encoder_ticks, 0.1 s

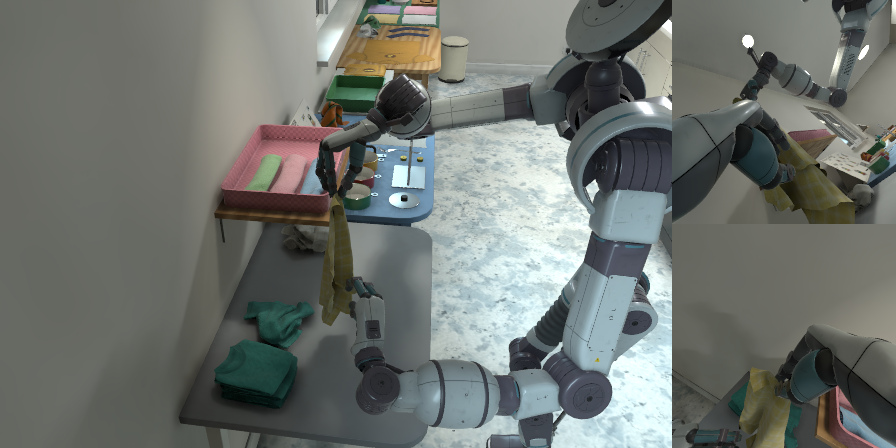R joints 84 17 -59 116 37 -91 75, 634 178 1237, 13 34 -93, 97 15 19, 0, tips 21 44 154, 30 63 155, 5 62 155. L joints 16 18 15 94 126 -80 -96, 579 245 978, 46 -84 -27, 6 33 -94, 25, tips 21 -35 153, 30 -81 155, 6 -81 154. Torso joints 535. Base. Camera 456 1285 1892, 13 -82 -56, -99 -15 -1
2999,2242,1372,3373,2472,1014,2902,0,21,44,154,30,63,155,5,62,155,2225,2251,2221,3114,3487,1140,950,25,21,-35,153,30,-81,155,6,-81,154,535,0,0,2048

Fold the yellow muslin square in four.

2999,2242,1372,3373,2472,1014,2902,0,23,58,151,29,55,152,6,58,153,2233,2241,2210,3109,3476,1146,945,26,21,-35,153,30,-82,154,6,-81,154,535,0,0,2048
